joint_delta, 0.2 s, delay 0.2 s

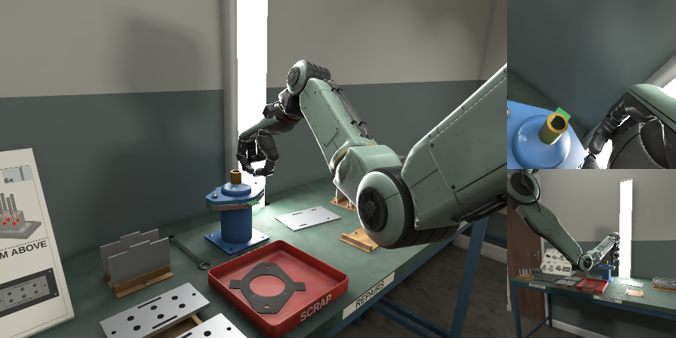R joints 3 38 84 18 -87 -22, 777 46 152, 1 4 -100, 91 40 3, 0, tips 22 42 128, 24 69 131, 8 54 76, -13 51 67. Torso joints 667. Base. Camera 54 292 396, 91 -30 -28, -32 -95 0

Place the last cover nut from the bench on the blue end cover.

R499490498499519498499t501508496i501492496m500499501r500500500 B500500500
